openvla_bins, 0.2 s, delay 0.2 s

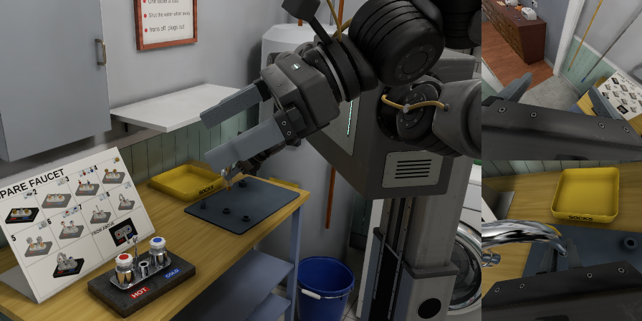R -40 54 1562, -69 56 45, 29 -35 89, 18. L -27 -27 469, -88 46 9, -12 -41 91, 110. Base. Camera 758, 2 -93 -37

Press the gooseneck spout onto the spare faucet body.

117 139 93 128 104 118 1 128 128 128 128 128 128 255 128 128 128
